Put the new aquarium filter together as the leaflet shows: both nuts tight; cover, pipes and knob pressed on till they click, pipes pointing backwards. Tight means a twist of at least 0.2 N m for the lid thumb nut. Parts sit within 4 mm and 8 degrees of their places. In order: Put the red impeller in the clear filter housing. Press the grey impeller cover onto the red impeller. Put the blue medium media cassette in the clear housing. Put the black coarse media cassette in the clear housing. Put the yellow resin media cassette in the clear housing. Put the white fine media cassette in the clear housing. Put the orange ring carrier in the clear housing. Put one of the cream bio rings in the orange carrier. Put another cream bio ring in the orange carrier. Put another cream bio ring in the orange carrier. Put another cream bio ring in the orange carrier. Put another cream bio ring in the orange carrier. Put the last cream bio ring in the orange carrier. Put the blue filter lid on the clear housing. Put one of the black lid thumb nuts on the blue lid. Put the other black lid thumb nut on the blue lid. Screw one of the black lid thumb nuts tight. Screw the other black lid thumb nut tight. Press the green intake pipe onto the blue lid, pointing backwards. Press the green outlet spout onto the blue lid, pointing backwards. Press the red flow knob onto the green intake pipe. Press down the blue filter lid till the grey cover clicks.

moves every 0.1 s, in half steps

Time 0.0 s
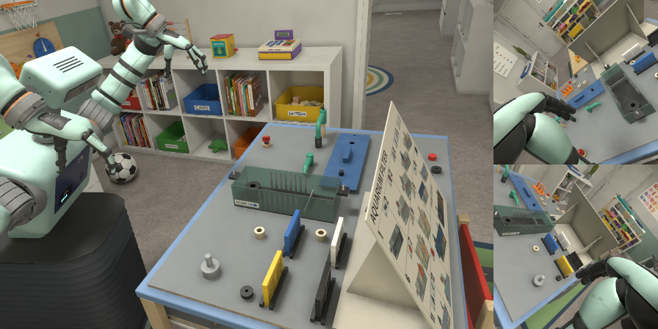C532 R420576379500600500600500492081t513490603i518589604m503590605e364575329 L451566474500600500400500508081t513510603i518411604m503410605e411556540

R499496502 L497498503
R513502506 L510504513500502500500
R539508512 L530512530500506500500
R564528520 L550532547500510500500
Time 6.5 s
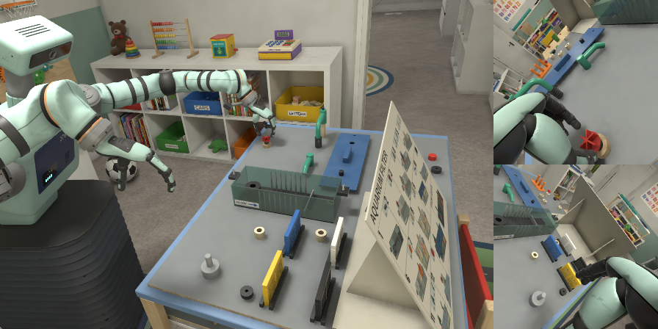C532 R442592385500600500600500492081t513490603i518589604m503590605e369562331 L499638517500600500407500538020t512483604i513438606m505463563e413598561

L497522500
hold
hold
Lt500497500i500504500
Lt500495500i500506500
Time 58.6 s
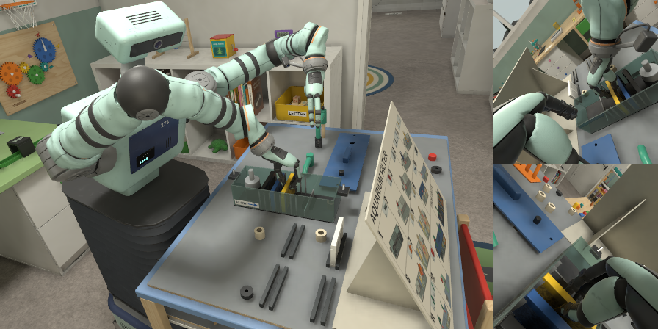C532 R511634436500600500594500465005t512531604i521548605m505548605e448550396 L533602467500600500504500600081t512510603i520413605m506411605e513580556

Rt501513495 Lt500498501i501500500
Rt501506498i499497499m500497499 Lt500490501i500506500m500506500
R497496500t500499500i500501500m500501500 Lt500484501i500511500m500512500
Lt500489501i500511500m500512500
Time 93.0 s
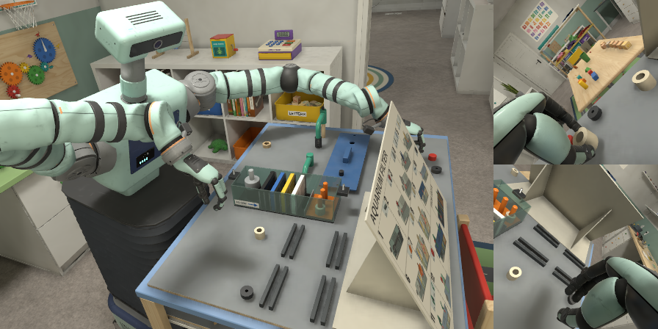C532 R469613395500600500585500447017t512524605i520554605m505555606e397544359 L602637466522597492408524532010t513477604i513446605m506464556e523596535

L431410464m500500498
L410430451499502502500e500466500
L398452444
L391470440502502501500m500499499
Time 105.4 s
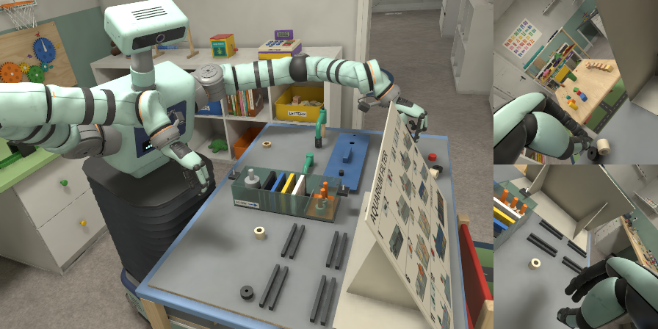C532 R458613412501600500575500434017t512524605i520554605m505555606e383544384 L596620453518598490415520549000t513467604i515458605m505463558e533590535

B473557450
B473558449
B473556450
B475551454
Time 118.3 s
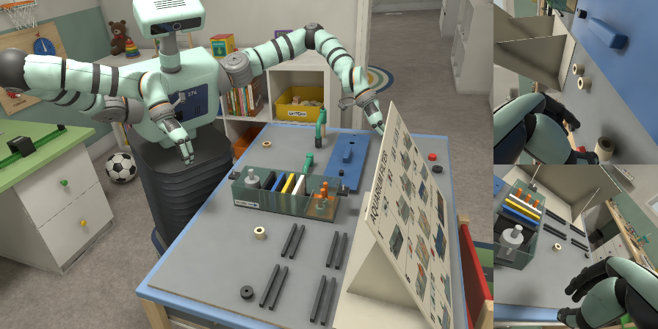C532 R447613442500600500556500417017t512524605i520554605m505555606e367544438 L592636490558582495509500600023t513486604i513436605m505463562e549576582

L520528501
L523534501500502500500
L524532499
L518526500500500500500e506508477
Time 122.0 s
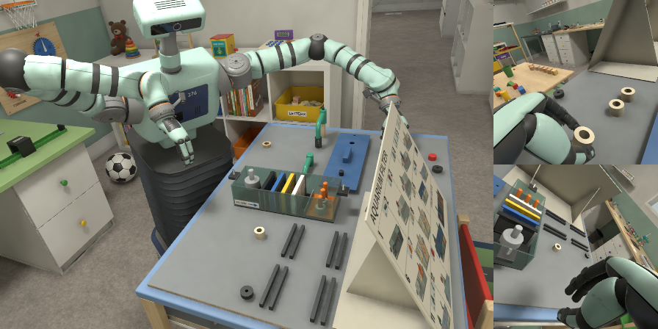C532 R447613442500600500556500417017t512524605i520554605m505555606e366544438 L593641486459585466436501577010t513478604i513447605m505462553e552585575

L487508500462466539500e497552534
L487508500466470531500e492564540
L489510504469476524500e490564536
L492510504480484515500e493550520
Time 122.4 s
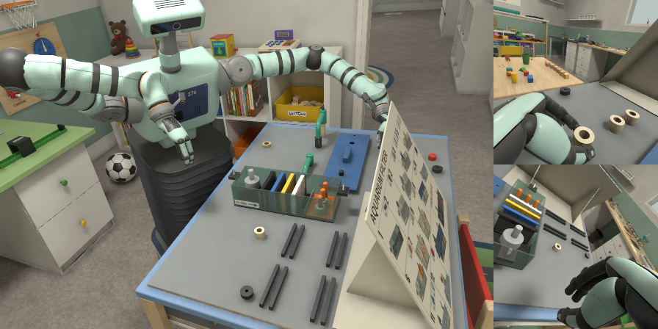C532 R447613442500600500556500417017t512524605i520554605m505555606e366544438 L590643486452559435420500559010t513477604i513447605m505462553e551596584

L496502502491492505500
L497498500497498500500
hold
hold
hold
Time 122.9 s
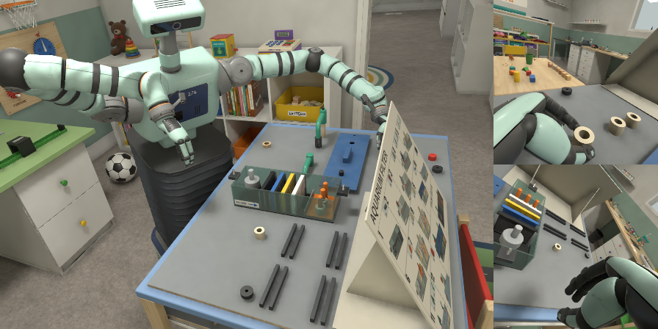C532 R447613442500600500556500417017t512524605i520554605m505555606e367544438 L590644485453557433418501558010t513477604i513447605m505462553e550599585

L497504500
L497510500502500501500
L497512500e501518493
L497508500502500501500e501520493
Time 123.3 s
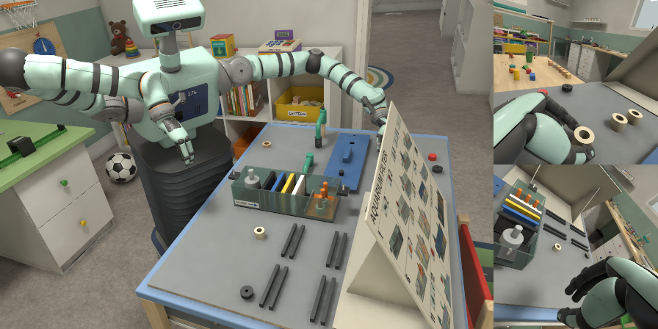C532 R447613442500600500556500417017t512524605i520554605m505555606e367544438 L590646485452557433418500558010t513477604i513447605m505462553e550601585

L496504502
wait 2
Lt501489497i502512496
Lt500496499i500504499
Lt500501500i500499500
Lt500501500i500499500
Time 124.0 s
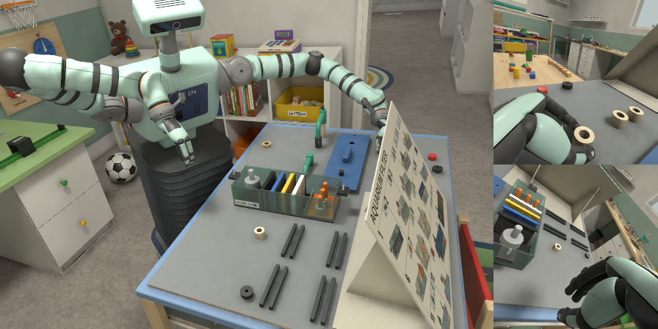C532 R447613442500600500556500417017t512524605i520554605m505555606e367543438 L590647485452557433418499558012t513479604i513446605m505462553e550602585

Lt500502500i500498500
Lt500502500i500498500
Lt500506500i500493500m500500501
Lt500507500i500492500m500499503
Lt500504500i500493500m500500505
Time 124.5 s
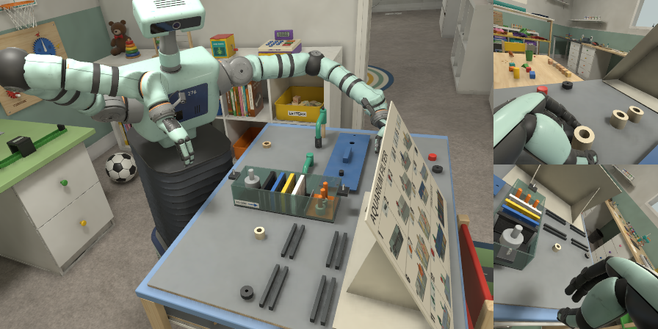C532 R447613442500600500556500417017t512524605i520554605m505555606e367543438 L590647485452557433418499558022t512485604i513438605m505462555e550602585

Lm500500505
Lm500500505
Lm500501504
L499494504m500501503
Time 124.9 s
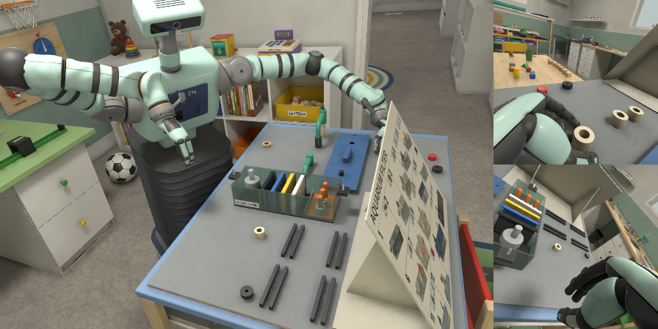C532 R447613442500600500556500417017t512524605i520554605m505555606e367543438 L590647485452557433418499558024t512485604i513436605m505462560e550602585

L505486512m500501502
L512474520e497502510
L512456520e498496509
L507440514503498497500e499478507
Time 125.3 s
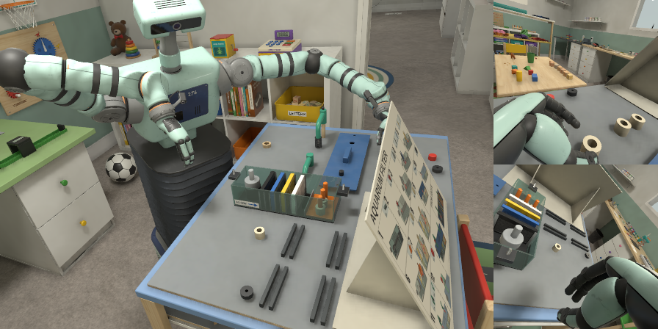C532 R447613442500600500556500417017t512524605i520554605m505555606e367544438 L593640489452558433418499558023t512485604i513436605m505463562e550600587

L498436506517490489500e500436503
L490446499531482482500e497406497
L490456499539478478500
L493468499542474478500
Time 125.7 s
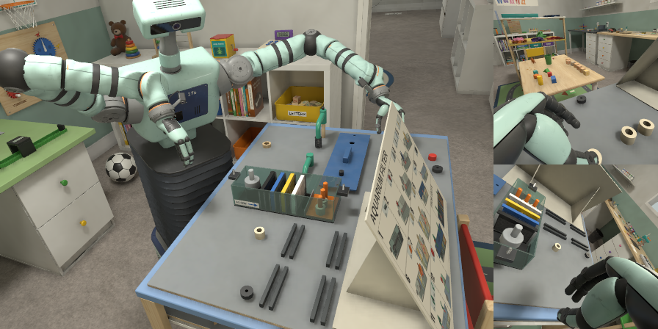C532 R447613442500600500556500417017t512524605i520554605m505555606e367544438 L592631489470578445411498546023t512485604i513436605m505463562e548583587

L497470497548470477500
L497474497553468477500
L498474496556466479500
L496476492558466483500
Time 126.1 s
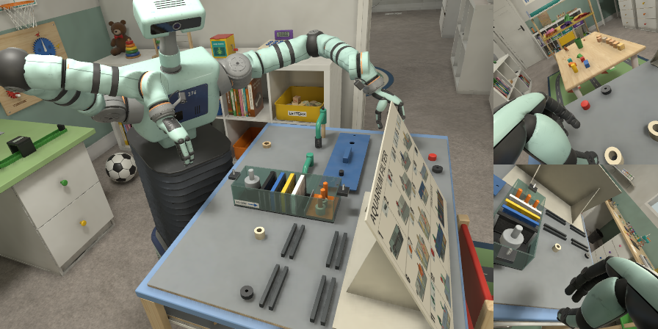C532 R447613442500600500556500417017t512524605i520554605m505555606e367544438 L593627489494597476402499522023t512485604i513436605m505463562e551582580

L495480491551472488500
L495484493539480491500
L494490498524490496500
hold
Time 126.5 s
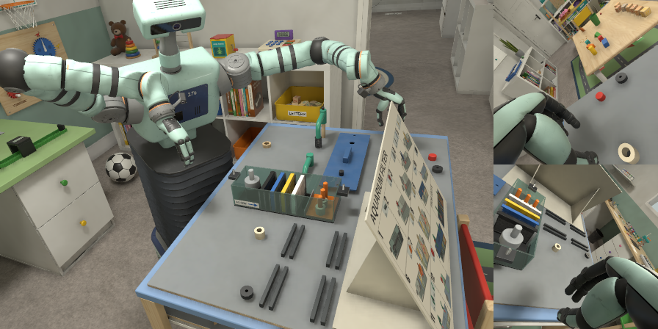C532 R447613442500600500556500417017t512524605i520554605m505555606e367544438 L593624489500600499400501509023t512485604i513436605m505463562e554585566

L496500502503500500500
hold
hold
Le499488492
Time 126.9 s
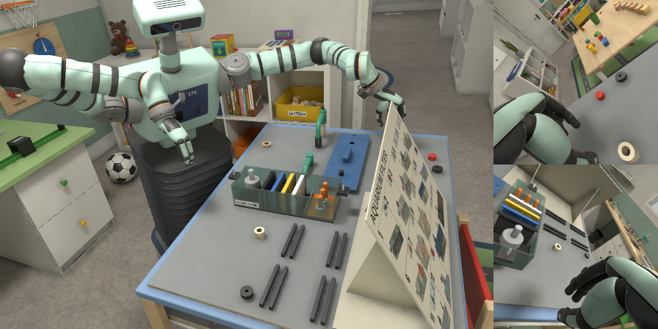C532 R447613442500600500556500417017t512524605i520554605m505555606e366544438 L593625489500600500400500509023t512485604i513436605m505463562e554586565

L497496500e498476493
Le498472490
Le497472495
Le496470492
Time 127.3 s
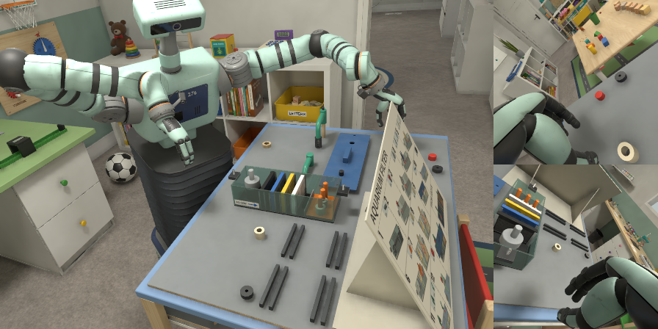C532 R447613442500600500556500417017t512524605i520554605m505555606e366544438 L593625489500600500400500509023t512485604i513436605m505463562e553579565

Re506500499 Le495474491
hold
hold
hold
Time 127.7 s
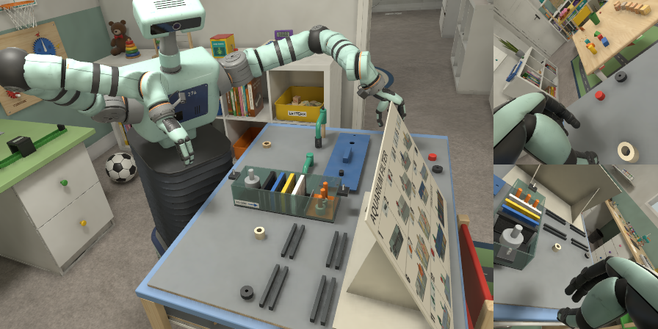C532 R447613442500600500556500417017t512524605i520554605m505555606e367543438 L593625489500600500400500509023t512485604i513436605m505463562e552576565

hold
L496498502500500497500i500501500
L488512493499498486500t500499500
L482528485499498473500
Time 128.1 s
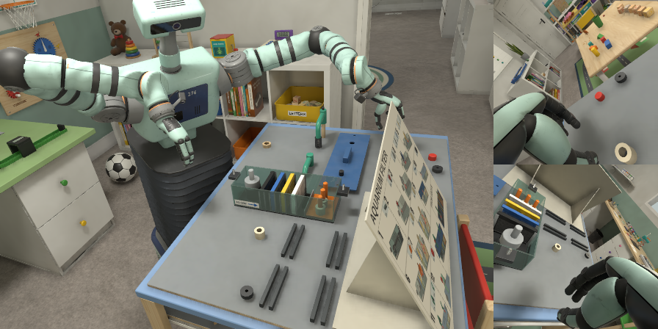C532 R447613442500600500556500417017t512524605i520554605m505555606e367543438 L592626488505600500400505509023t512485604i513436605m505463562e552576565

L479536482497500469500
L480538483496500473500
L486522491497500485500
hold
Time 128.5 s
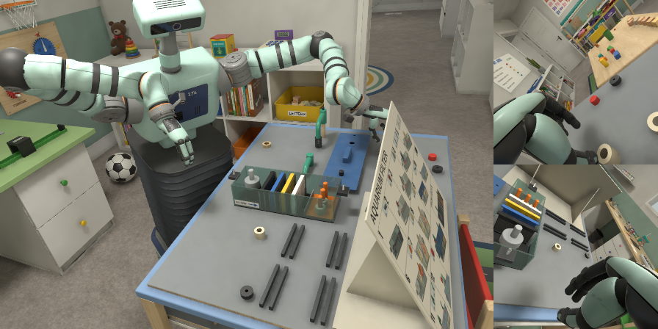C532 R447613442500600500556500417017t512524605i520554605m505555606e367543438 L589634485524597498403524508022t513485604i513437605m505463562e553580562

hold
hold
L499524502502500501500
L500552503
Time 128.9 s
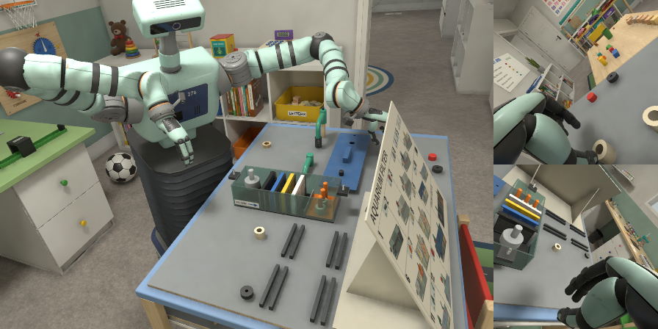C532 R447613442500600500556500417017t512524605i520554605m505555606e367543438 L589638485523597499403523508022t513484604i513437605m505463562e553581561

L500552503
L499540502
L497520503500502500500
hold
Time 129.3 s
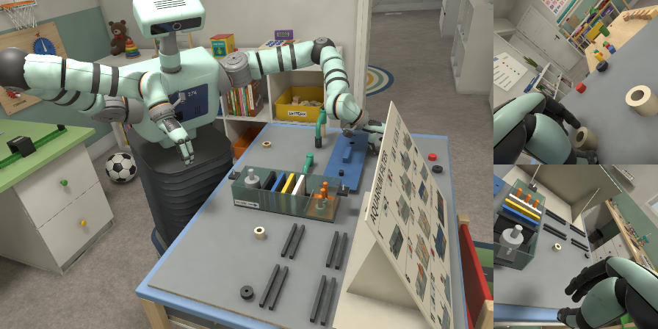C532 R447613442500600500556500417017t512524605i520554605m505555606e367543438 L590646485523597499403523509022t513484604i513437605m505463562e554584560

hold
L497496500
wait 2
Lt500496500i500505500
hold
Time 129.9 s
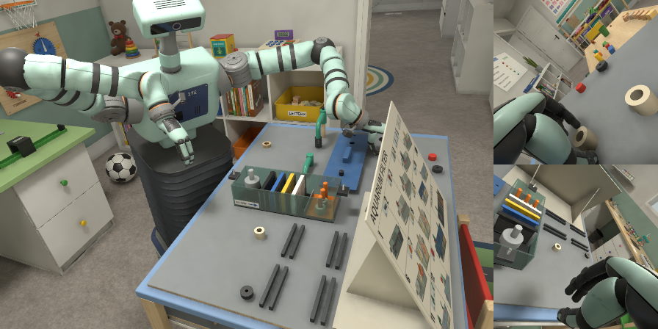C532 R447613442500600500556500417017t512524605i520554605m505555606e367543438 L589646485523597498403523509021t513484604i513438605m505463562e554584560

Li500506500
Lt500496500i500506500
Li500506500
Lt500497500i500506500
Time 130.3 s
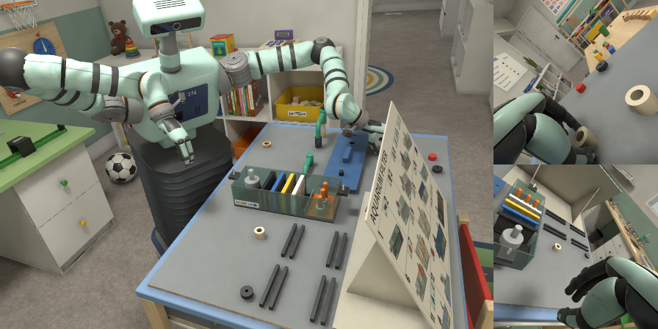C532 R447613442500600500556500417017t512524605i520554605m505555606e367543438 L589646485523597498403523509014t513480604i513444606m505463562e554584560

Lt500499500i500503499
Lt501495499i501506498
Lt501491498i502509497m500500497
Lt501489497i502510497
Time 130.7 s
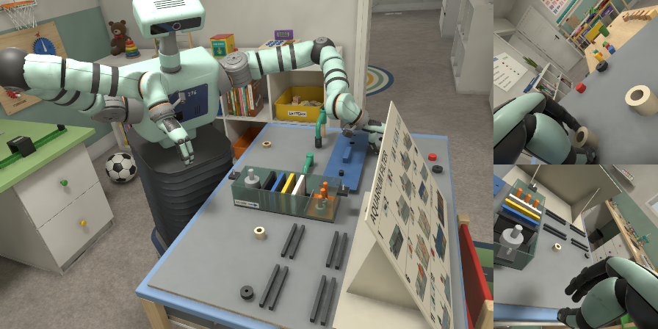C532 R447613442500600500556500417017t512524605i520554605m505555606e367543438 L589646485523597498403523509012t513479604i513446605m505463561e554584560

Li501510497e499496492
L499492502m500500497
L497478500t501492499i501509498
L496456499m500500497
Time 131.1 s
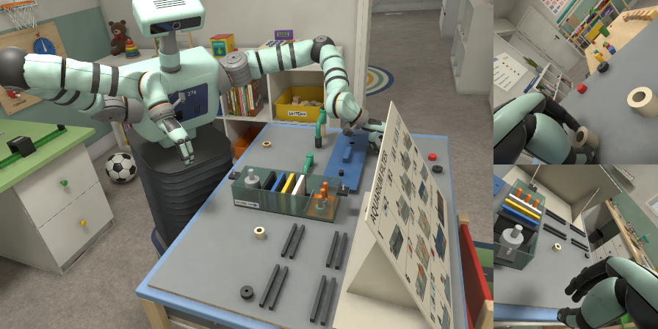C532 R447613442500600500556500417017t512524605i520554605m505555606e367543438 L589645485523597499403523509011t513479604i513447605m505463558e553583560

L485432490
L469412474500504500500t500494499i500504499m500500498
L452412457500508500500m500500498
L434428442500510500500t501492498i501505498
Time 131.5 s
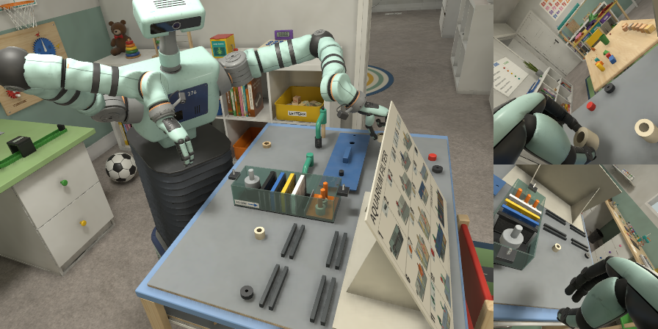C532 R447613442500600500556500417017t512524605i520554605m505555606e367543438 L583627479523597497403523512012t512479605i513447605m505463555e553578558

L423450430500512500500t501494499i501505499e491482435
L418468424500512500500t501495499i500504499
L414480423500512500500m500500501
L414490423500514500500
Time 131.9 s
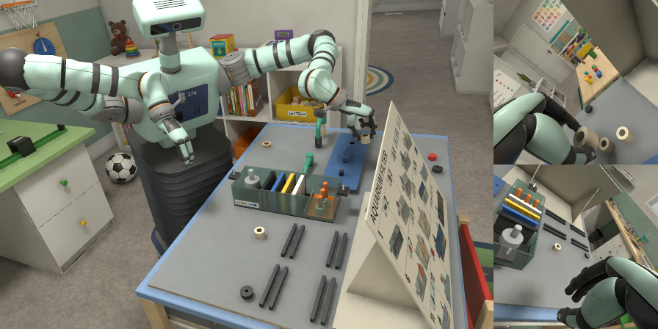C532 R447613442500600500556500417017t512524605i520554605m505555606e367543438 L566620463522597495405523521012t513479604i513446605m505463554e550575543

L414498423500514500500t501494498i501506498
L414500423500514500500t501493498i501508498
L412506424500514500500t501492498m500499499
L414512425498514499500t501490498i502509498m500499498
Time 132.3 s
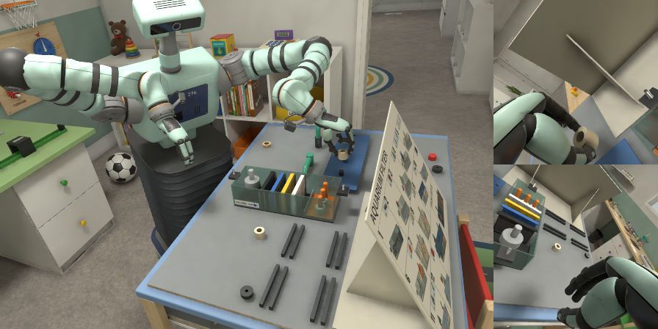C532 R447613442500600500556500417017t512524605i520554605m505555606e367543438 L547621445522597494408523531012t513479604i513447605m506463555e543576525

L429520438497510500500t501489498i502510497
L452528460499508502500
L475524479i501511497
L491508495t501489497
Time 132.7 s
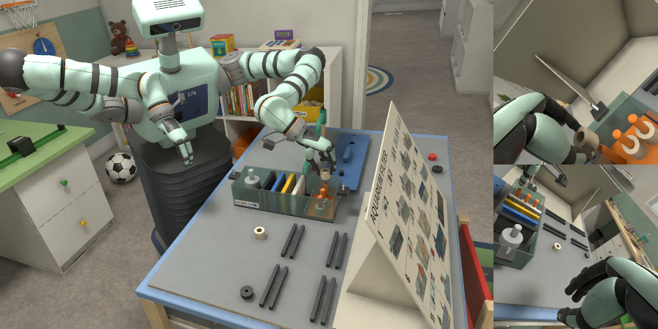C532 R447613442500600500556500417017t512524605i520554605m505555606e367543438 L535627434521597493410523536011t513478604i513447605m506462553e537580514

hold
L500496503
hold
L500502503500500503500
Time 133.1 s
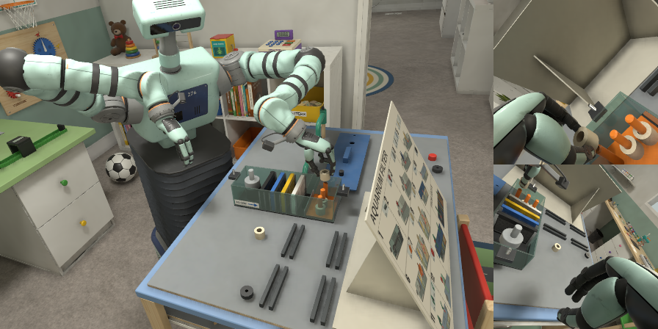C532 R447613442500600500556500417017t512524605i520554605m505555606e366543438 L535627434521597492410523536011t513478604i513447605m506462553e537580514

L505510504502500510500
L505514504502500510500
L502518504
L499524502502500501500
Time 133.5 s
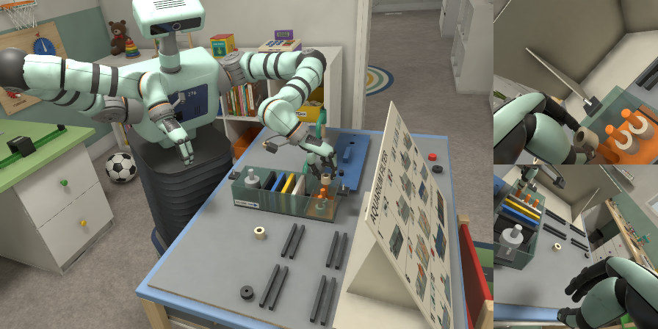C532 R447613442500600500556500417017t512524605i520554605m505555606e366543438 L536631434516598494409518537011t513478604i513447605m506462553e538582514

L499532502
L500538503t500492499i501508498
L500538503
L499528502
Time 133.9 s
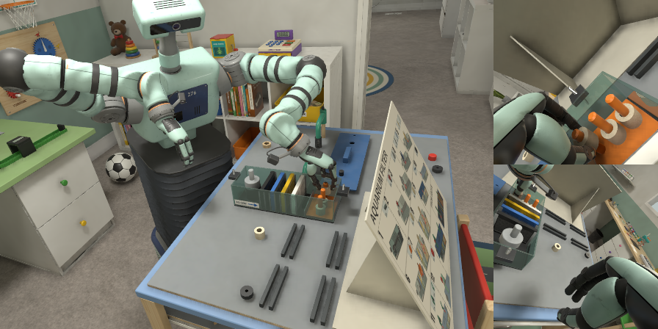C532 R447613442500600500556500417017t512524605i520554605m505555606e366543438 L536639434516599494409517537012t512479605i513447606m506462553e538586514

L499510502t501492498
Lt501493498i501506498
Lt501495499i501505499m500500501
Lm500501502
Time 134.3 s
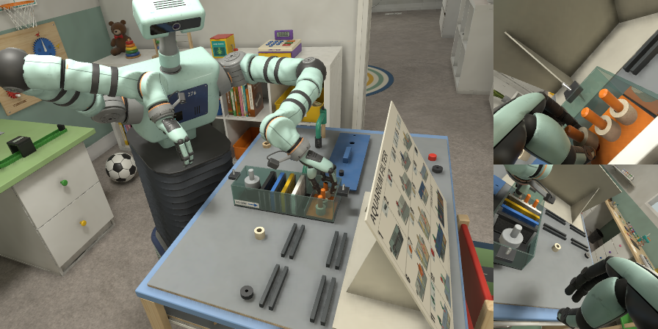C532 R447613442500600500556500417017t512524605i520554605m505555606e366543438 L536641434516599494409517537012t512479604i513447605m506462553e538587513

Lt500497499i500503499m500500501
Lt500499500i500501500m500500499
L499494504t500501500i500499500
Lt500501500i500498500
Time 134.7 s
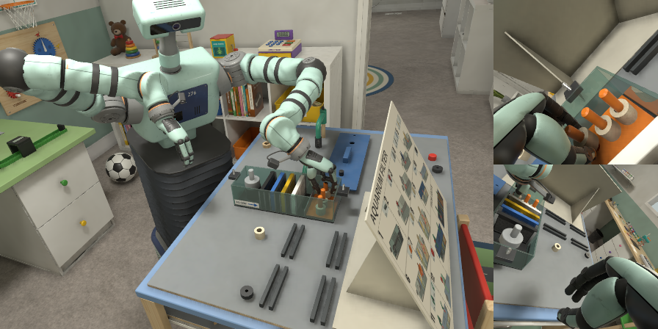C532 R447613442500600500556500417017t512524605i520554605m505555606e366543438 L536641434516599494409517537013t512480605i513445606m506462553e538587513

L499494502t500502500i500498500
L499492502t500503500i500497500
L500482503t500503500i500497500
L500464503t500501500e499480502
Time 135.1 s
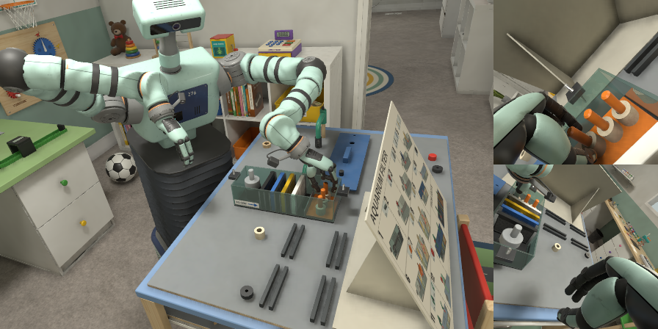C532 R447613442500600500556500417017t512524605i520554605m505555606e367543438 L536639434516599494409517537017t512482605i513442606m506463553e538587514

L503444505
L511430512i500498500m500500504
L534444525498498499500m500500505
L567474548497496497500t501499500m500500505
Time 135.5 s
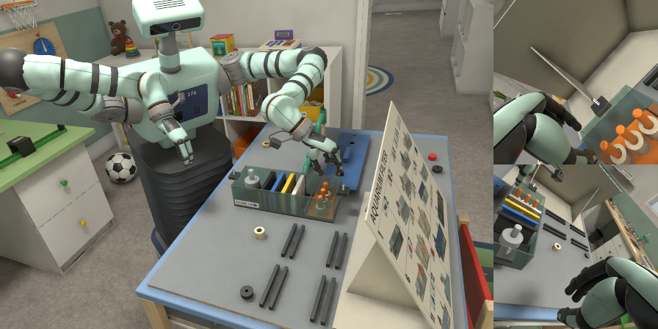C532 R447613442501600500556500417017t512524605i520554605m505555606e367543438 L540627437517598494409518536019t512483605i513440606m506463556e540580518

L588496560498494496500m500500505
L592504564500492497500m500500504
L592506564500492497500m500500502
L592508564498494496500m500500502
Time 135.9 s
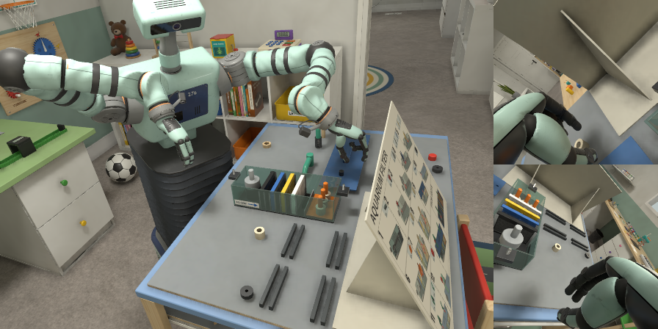C532 R447613442500600500556500417017t512524605i520554605m505555606e366543438 L560628450519598494407520531018t513482605i513440606m506463561e548581534

L591508563498494496500e521506565
L588510563500494497500e515502557
L574514552500494497500
L550520537
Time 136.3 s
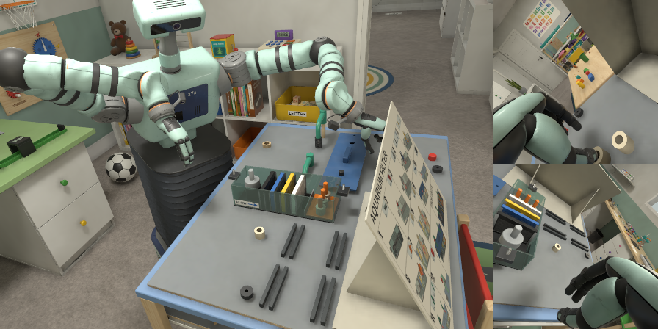C532 R447613442500600500556500417017t512524605i520554605m505555606e366543438 L579631463521597494406522527018t513482605i513440606m506463562e552581547

L527518520500498497500
L509508508
hold
hold
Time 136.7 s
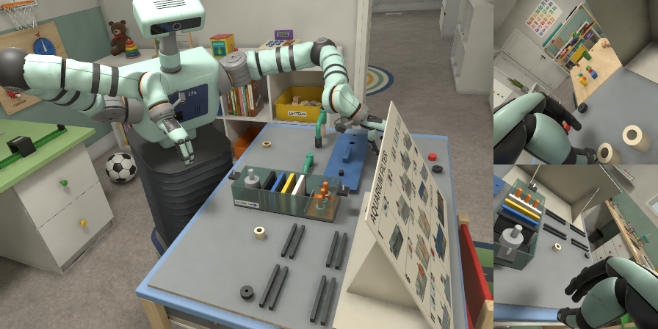C532 R447613442500600500556500417017t512524605i520554605m505555606e367543438 L583634466522597494406523527018t513482605i513440606m506463562e553583550

L494524501t500502500i500498500
L494550501t500503500i500497500
L497550500
L497538500
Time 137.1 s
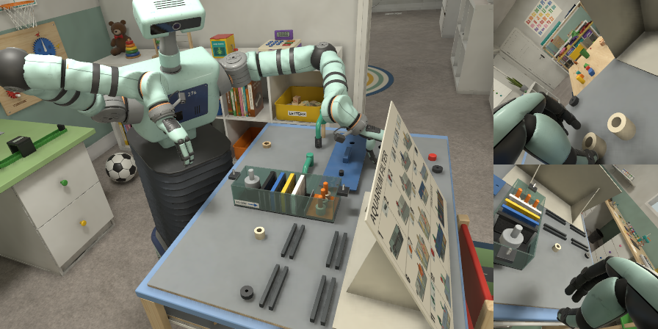C532 R447613442500600500556500417017t512524605i520554605m505555606e367543438 L583643466522597494406523526021t513484605i513437606m506463562e553587548

L497520500
hold
hold
hold
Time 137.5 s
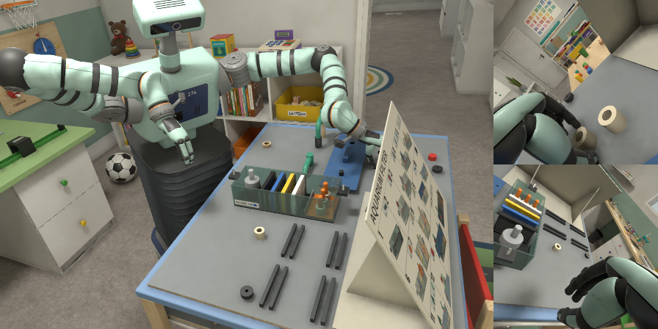C532 R447613442500600500556500417017t512524605i520554605m505555606e367543438 L583646466523597494406523527022t513484605i513437606m506463562e553588548

L499496502t500498500i500502500
Lt500494500i500506500
Li500507500
Lt500495500i500507500
Lt500495500i500507500
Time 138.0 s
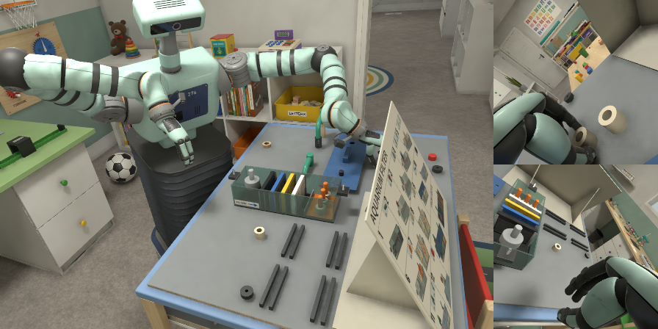C532 R447613442500600500556500417017t512524605i520554605m505555606e367543438 L583646466523597494406523527014t513479605i513443606m506463562e553588548

Lt500500499i500503500
Lt500496499i501506498
Lt500492498i501509497m500500498
Lt501488497i502511496m500500497
